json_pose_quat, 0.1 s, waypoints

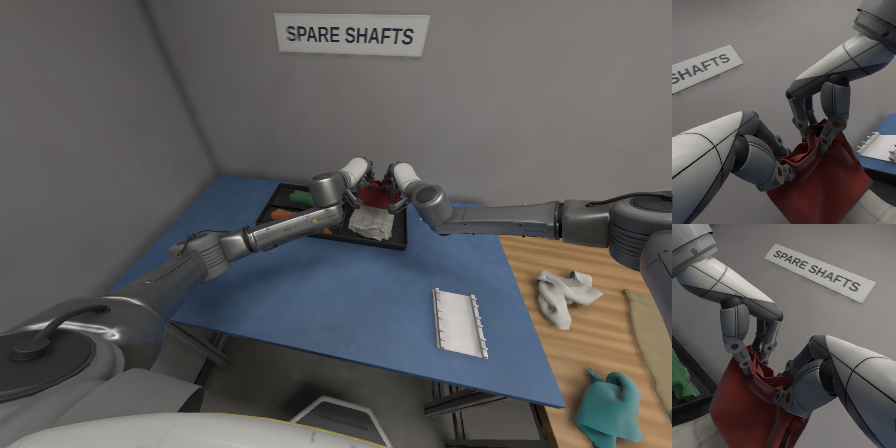R 781 -23 185, 58 27 -77, 70 31 64, 0, tips 17 39 135, 26 54 136, 8 55 137, -11 51 132. L 781 40 186, 58 -27 -77, -70 31 -64, 0, tips 17 -41 135, 26 -55 136, 9 -55 137, -12 -51 131. Base. Head 12 46. Camera 136 17 636, 68 14 -72, 21 -98 0
{"right": {"position": [0.781, -0.023, 0.185], "rotation": [0.183, 0.511, 0.789, 0.288], "gripper": 0.000, "thumb": [0.017, 0.039, 0.135], "index": [0.026, 0.054, 0.136], "middle": [0.008, 0.055, 0.137], "ring": [-0.011, 0.051, 0.132]}, "left": {"position": [0.781, 0.040, 0.186], "rotation": [0.182, -0.509, 0.790, -0.289], "gripper": 0.000, "thumb": [0.017, -0.041, 0.135], "index": [0.026, -0.055, 0.136], "middle": [0.009, -0.055, 0.137], "ring": [-0.012, -0.051, 0.131]}, "base": [0.000, 0.000, 0.000], "head": [0.209, 0.802]}

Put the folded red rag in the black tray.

{"right": {"position": [0.809, -0.024, 0.178], "rotation": [0.189, 0.512, 0.786, 0.289], "thumb": [0.022, 0.081, 0.113], "index": [0.018, 0.030, 0.123], "middle": [0.005, 0.039, 0.128], "ring": [-0.011, 0.052, 0.132]}, "left": {"position": [0.810, 0.042, 0.178], "rotation": [0.189, -0.509, 0.788, -0.289], "thumb": [0.023, -0.082, 0.112], "index": [0.019, -0.030, 0.123], "middle": [0.005, -0.039, 0.128], "ring": [-0.012, -0.052, 0.131]}, "head": [0.209, 0.793]}
